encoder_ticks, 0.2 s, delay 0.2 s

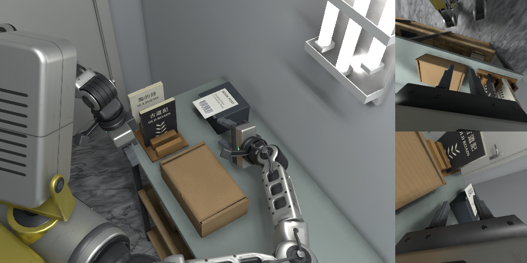R joints 69 42 -82 83 -45 34 -147, 559 -55 97, 29 87 -39, 30 30 90, 56. L joints 107 37 -90 128 103 -78 68, 315 53 173, 6 -21 -98, 41 90 -17, 35. Torso joints 348. Base. Camera -115 -482 1073, 50 38 -77, 59 -81 -1
2835,2527,1121,2990,1533,2431,381,56,3260,2470,1025,3506,3220,1166,2819,35,348,0,0,2048

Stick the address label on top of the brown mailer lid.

2676,2429,1292,2893,1640,2439,178,52,3260,2470,1025,3507,3220,1166,2819,35,348,0,0,2048
